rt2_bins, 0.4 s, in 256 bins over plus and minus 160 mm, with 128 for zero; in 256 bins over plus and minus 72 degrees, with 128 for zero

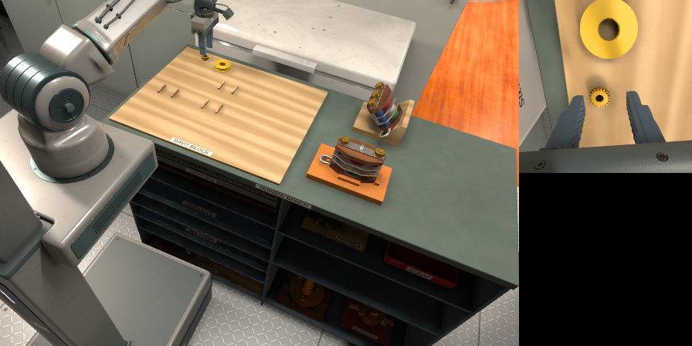R 720 35 864, -1 -1 -100, -100 -3 1, 41. Base. Camera -315 -535 1585, 62 20 -76, 38 -92 7

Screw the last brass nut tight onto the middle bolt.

0 132 135 121 128 128 131 161 128 128 128
